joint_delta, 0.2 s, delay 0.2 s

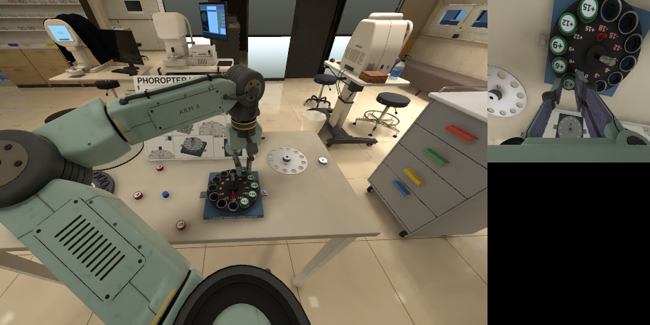R joints -64 113 71 119 -119 -95 -74, 603 -12 69, 0 0 -100, -24 97 0, 22. Torso joints 550. Base. Camera 238 -2 434, 72 -2 -69, -3 -100 0

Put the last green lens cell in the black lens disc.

R499495504504505503501491 B500500500
